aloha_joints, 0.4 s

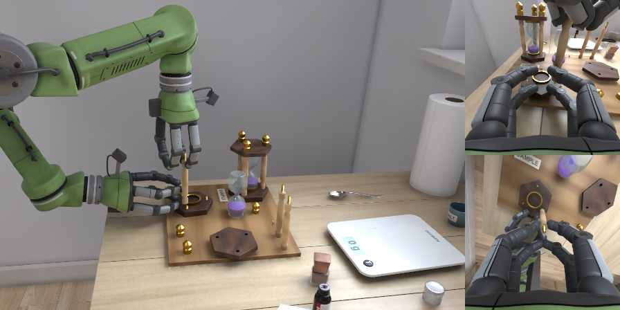R joints -35 -12 88 24 136 126 -124, 444 55 139, 0 0 -100, 41 -91 0, 7, tips 18 -9 146, 18 14 147, -18 5 145, -18 -6 145. L joints -51 -45 46 65 67 66 6, 437 85 49, 98 11 -16, 11 -99 1, 13, tips 18 15 146, 18 -15 146, -18 -15 146, -18 15 147. Torso joints 702. Base. Camera 414 -733 506, 16 90 -41, 99 -16 4
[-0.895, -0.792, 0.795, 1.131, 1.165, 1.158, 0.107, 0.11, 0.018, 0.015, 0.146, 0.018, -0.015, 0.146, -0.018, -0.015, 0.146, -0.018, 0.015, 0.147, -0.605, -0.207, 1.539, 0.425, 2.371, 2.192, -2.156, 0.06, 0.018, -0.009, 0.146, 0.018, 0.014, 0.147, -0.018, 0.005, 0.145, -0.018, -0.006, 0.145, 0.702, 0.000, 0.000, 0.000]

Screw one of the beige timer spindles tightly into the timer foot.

[-0.888, -0.800, 0.816, 1.093, 1.170, 1.148, 0.127, 0.11, 0.018, 0.015, 0.146, 0.018, -0.015, 0.147, -0.018, -0.014, 0.147, -0.018, 0.016, 0.147, -0.601, -0.193, 1.482, 0.474, 2.363, 2.204, -2.168, 0.00, 0.018, 0.003, 0.141, 0.018, -0.004, 0.139, -0.018, -0.008, 0.138, -0.018, 0.008, 0.138, 0.702, 0.000, 0.000, 0.000]
